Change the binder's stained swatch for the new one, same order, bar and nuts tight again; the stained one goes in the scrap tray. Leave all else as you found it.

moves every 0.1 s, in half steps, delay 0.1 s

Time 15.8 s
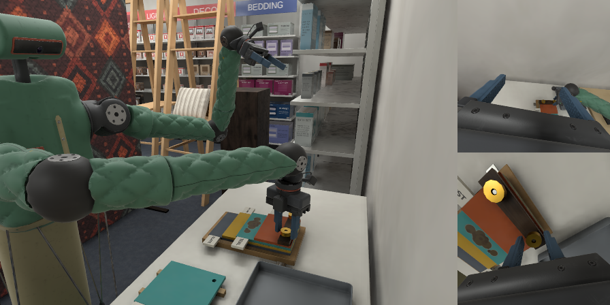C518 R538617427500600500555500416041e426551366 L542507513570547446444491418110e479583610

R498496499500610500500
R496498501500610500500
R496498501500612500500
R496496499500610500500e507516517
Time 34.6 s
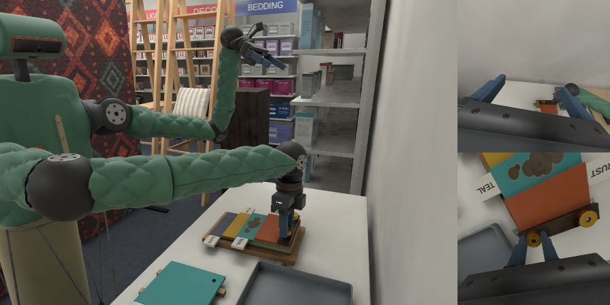C518 R538616427500600500537500593028e426551366 L542507513570547446444491418110e479583610

R496496501500432500500
R496496501500462500513
hold
hold
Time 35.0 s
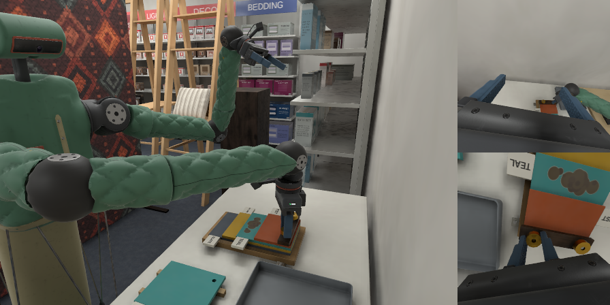C518 R538616427500600500494500600028e426551366 L542507513570547446444491418110e479583610

hold
hold
hold
R498496499500514500500
R498496499500540500500
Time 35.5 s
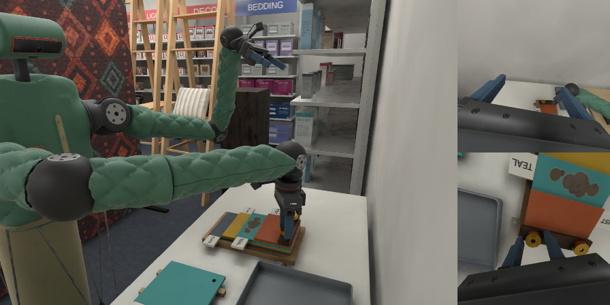C518 R538616427500600500495500600041e426551366 L541507513570547446444491418110e479583610

R496496501500570500500
R496496501500592500500
R498496501500606500500
R498498501499610498500
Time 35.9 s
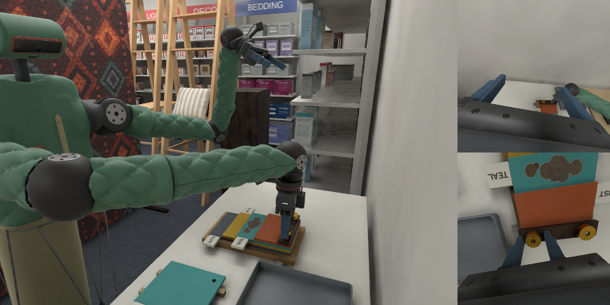C518 R538616428499600500548500588041e426551366 L542507513570547446444491418110e479583610

R498498501499614498500
R498496499500610500500
R498496499500610500500
R496496499500610500500
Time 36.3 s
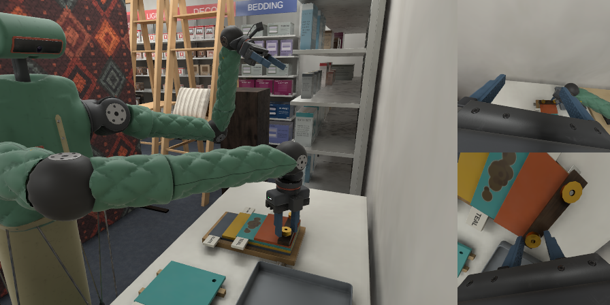C518 R538616428500600500597500524041e426551366 L542507513570547446444491418110e479583610

R496496501500612500500
R498496499499612498500
R498496499499610498500
R498496499500610500500e508516519
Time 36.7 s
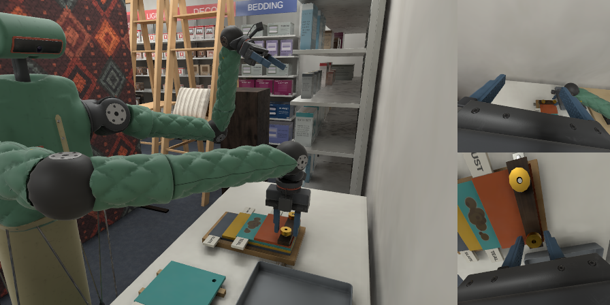C518 R538616427500600500584500446041e426550366 L542507513570547446444491418110e479583610

R498496501500612500500
R498498499500610500500
R498496499499610498500
R496496499500610500500
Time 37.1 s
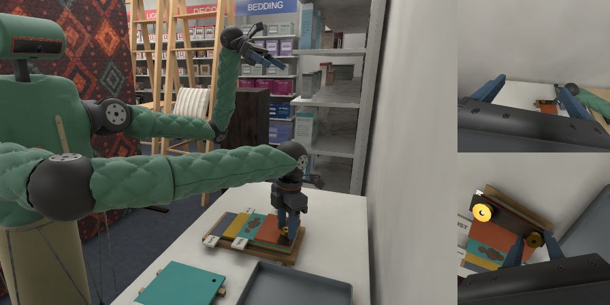C518 R538616427500600500517500401041e426551366 L542507513570547446444491418110e479583610

R496496499500612500500
R496496499500610500500
R496496499500610500500
R496496499500610500500
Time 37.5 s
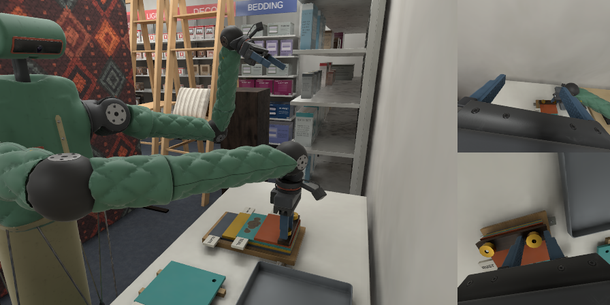C518 R538616427500600500439500421041e426551366 L541507513570547446444491418110e479583610

R498498499500610500500
R498496499500610500500
R496496501500612500500
R496496501500612500500
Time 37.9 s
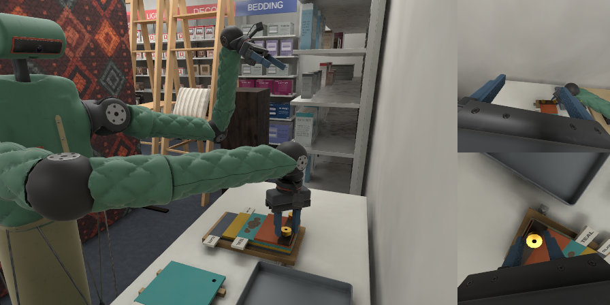C518 R538616427500600500400500491041e426550366 L542507513570547446444491418110e479583610

R496496499500594500500
R496496499500566500500
R496496499500538500500
hold
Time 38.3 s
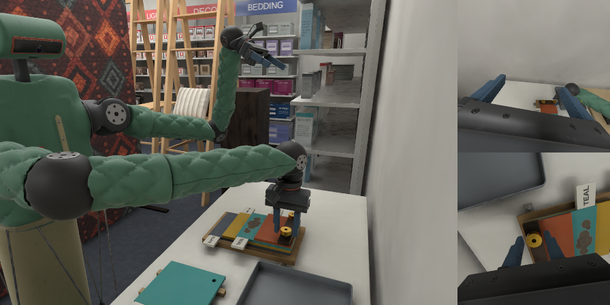C518 R538616427500600500413500549041e426550365 L542507513570547446444491418110e479583610

hold
hold
hold
R498498501
hold
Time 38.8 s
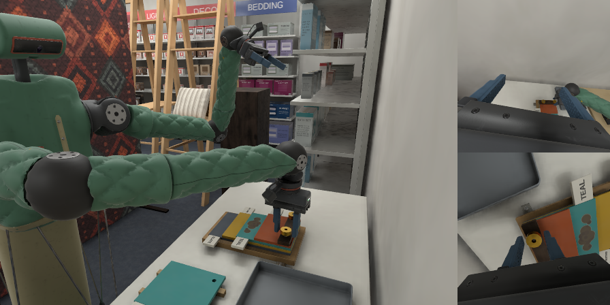C518 R538616427500600500414500552041e426550366 L542507513570547446444491418110e479583610

R497496503
R496496501
hold
hold
R496496501500500500460
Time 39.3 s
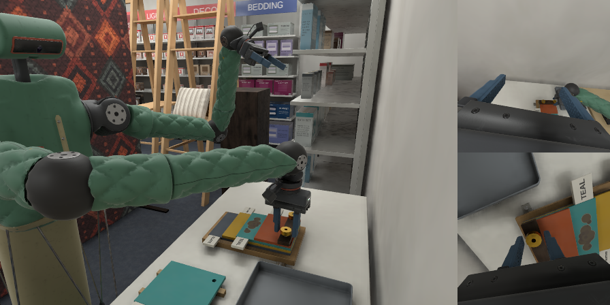C518 R538616427500600500414500552041e426550366 L542507513570547446444491418110e479583610

hold
hold
hold
R496496499500496500500
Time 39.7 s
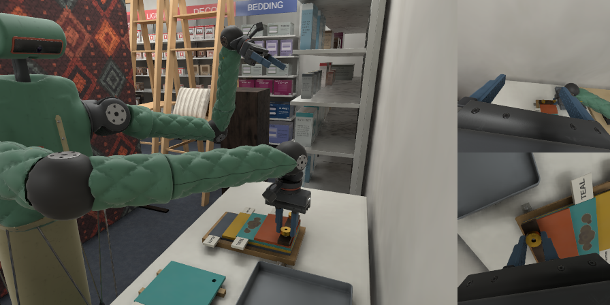C518 R538616428500600500414500552029e426550366 L542507513570547446444491418110e479583610

R496496499500474500500
R498496499500446500500
R498496499500416500500
R498496499500400500500
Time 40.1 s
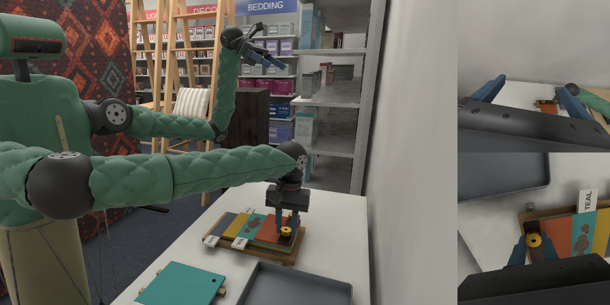C518 R538616428500600500401500517029e426550366 L541507514570547446444491418110e479583610

R498496499500390500500
R499496498500388500500
R500496500500390500500
R500496500500390500500
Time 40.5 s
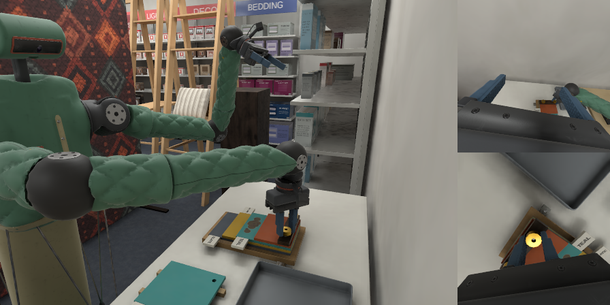C518 R537616427500600500420500440029e426551366 L541507513570547446444491418110e479583610

R500496500500388500500
R500496500500386500500
R500496500501388498500
R501496502501390498500
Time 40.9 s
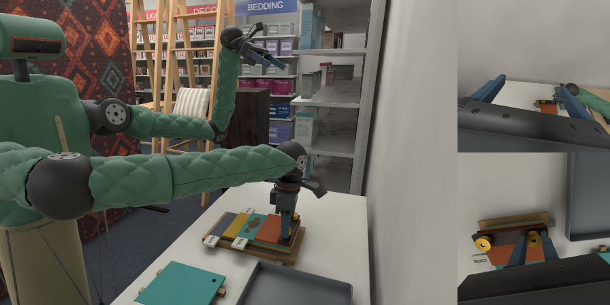C518 R537616427500600500490500401029e426551366 L541507513570547446444491418110e479583610

R501494502500390500500
R501494504502390499500
R501494504502388499500
R501494504502390499500
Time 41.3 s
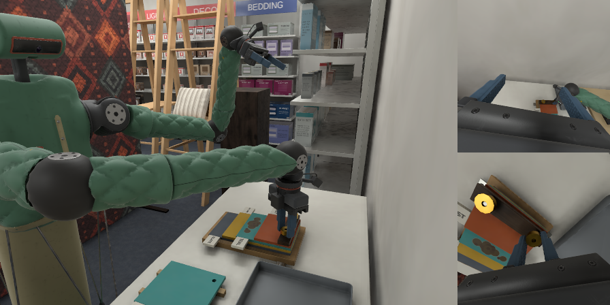C518 R537616427499600499566500425029e426551366 L542507513570547446444491418110e479583610

R501494504502390499500
R499494504502390499500
R499494504502388499500
R499494504502388501500
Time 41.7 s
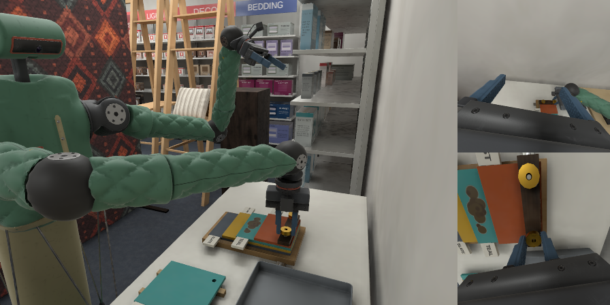C518 R538616427500600499600500496029e426551366 L542507513570547446444491418110e479583610

R497494505502388501500
R497494505502388501500
R497494505502388501500
R497494503502388499500
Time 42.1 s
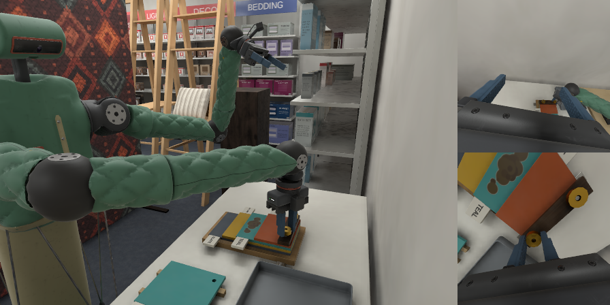C518 R538616427499600500570501572029e426551366 L542507513570547446444491418110e479583610

R495494504502390499500
R495494504500396500500
R497494503500420500500
R497494503500446500500
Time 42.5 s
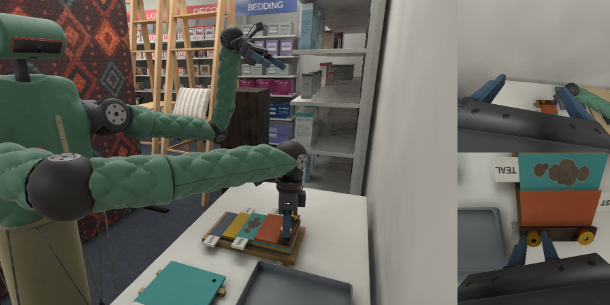C518 R538615427500600500505500600029e426551366 L542507513570547446444491418110e479583610

R496492501502474499500
R496488501
R496486501
R496486501
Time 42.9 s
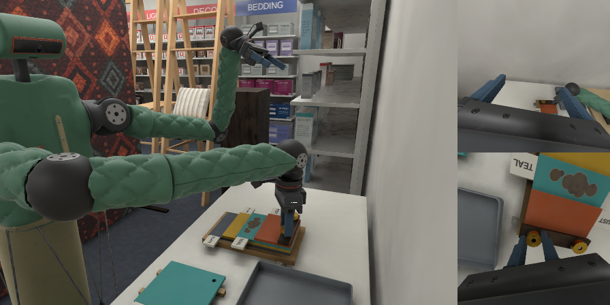C518 R538614427500600500493500600029e426550366 L542507513570547446444491418110e479583610

R496488501
R496492501
hold
hold
R498488499
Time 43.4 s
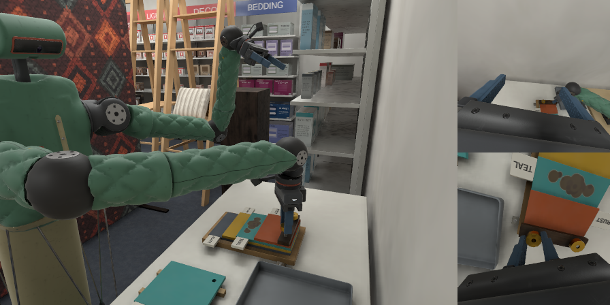C518 R538613428500600500493500600029e426550366 L541507514570547446444491418110e479583610

R498478499500502500500
R505470496500510500500
R514470492500524500500
R533482484500544500500
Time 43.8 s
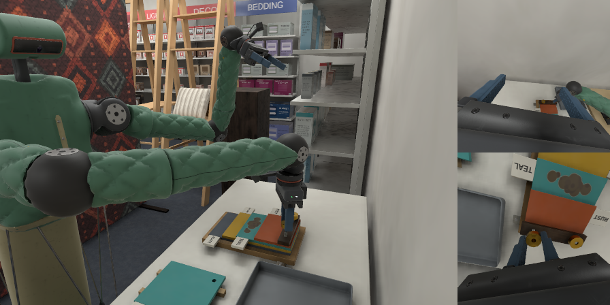C518 R539609427500600500499500600029e427548367 L541507513570547446444491418110e479583610

R549494475500564500500
R558498470498576501500
R560500470498580499500
R556508471498580499500
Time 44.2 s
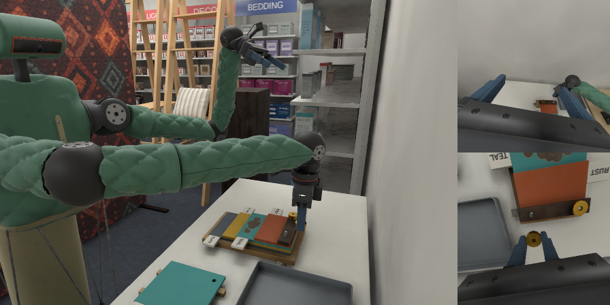C518 R550608422499600500545500589029e432548378 L542507513570547447444491418110e479583610

R550518472499578498500
R532538482499566498500
R514558490499552498500
R502566493498540499500
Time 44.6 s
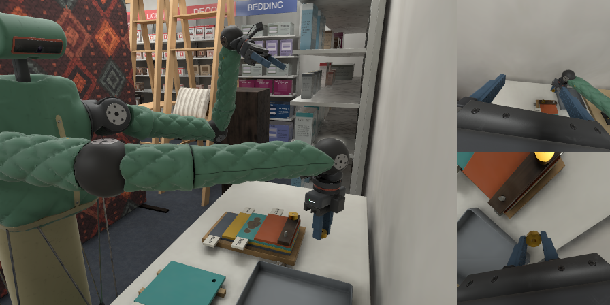C518 R560615417499600501584501555029e435553389 L542507514570547446444491418110e479583610

R497564497499532498500
R494554500499524498500
R494544500499518498500
R494526502500510500500
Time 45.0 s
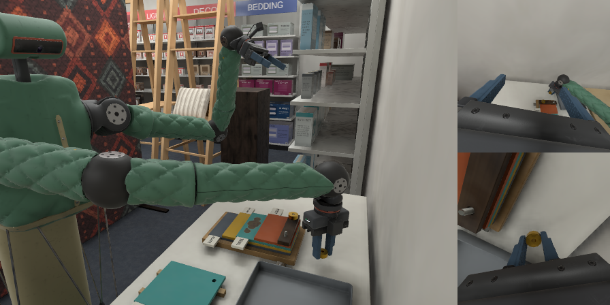C518 R560629416500600500594500535029e435560391 L542507513570547446444491418110e479583610

R494516502
hold
hold
hold
